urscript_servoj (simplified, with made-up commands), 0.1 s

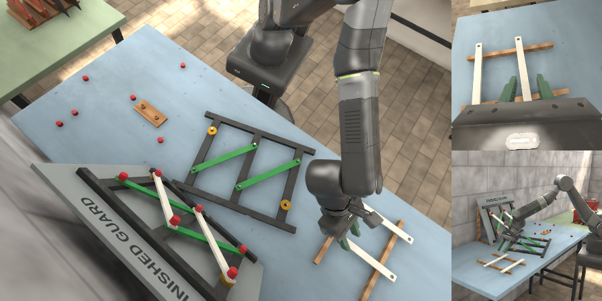R joints -39 52 66 51 33 106, 572 488 918, 17 69 -71, 97 -24 0, 38. Torso joints 456. Camera 794 208 1564, -37 -17 -91, -52 85 5
servoj([-0.6841, 0.9137, 1.1603, 0.8923, 0.5803, 1.8458])
rq_move(167)
set_torso([0.456])

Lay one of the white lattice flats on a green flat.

servoj([-0.7246, 0.9834, 1.0435, 0.8513, 0.6295, 1.8852])
